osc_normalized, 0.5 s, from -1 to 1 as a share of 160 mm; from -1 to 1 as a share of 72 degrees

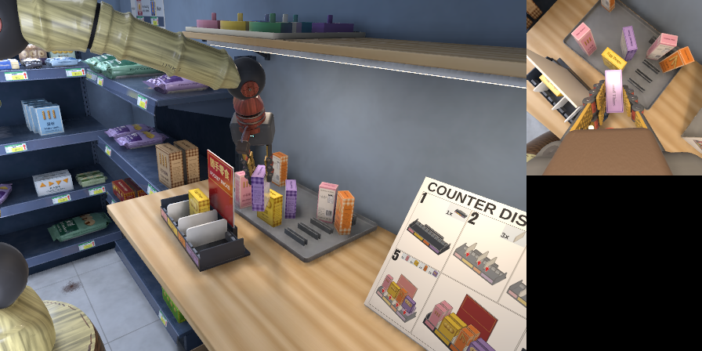R 612 -92 200, 36 21 -91, 57 -82 4, 31. Base. Camera 22 -723 565, 63 67 -39, 73 -68 2

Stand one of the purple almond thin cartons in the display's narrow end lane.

[-0.440, -0.071, -0.107, 0.005, 0.031, 0.463, 0.66, 0.000, 0.000, 0.000]
